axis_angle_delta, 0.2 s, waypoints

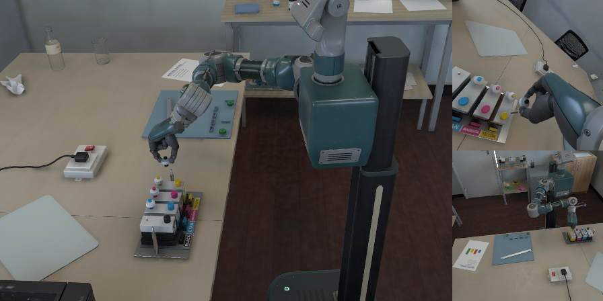R 500 -49 916, 0 0 -100, 97 -24 0, 11, tips 15 28 124, 15 62 126, 6 45 63, -10 42 56, -22 42 51. Base. Camera 311 1151 1768, 1 -82 -57, -100 3 -5

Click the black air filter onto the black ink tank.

position: 1.8 6.6 0.3; rotation: -0.04 -0.05 1.00 2.4; gripper: 0.0; thumb: 0.2 1.5 -0.4; index: 0.2 -1.5 -0.5; middle: 0.0 0.0 0.0; ring: 0.1 -0.1 0.0; little: 0.1 0.0 0.0
base: 0.0 0.0 0.0
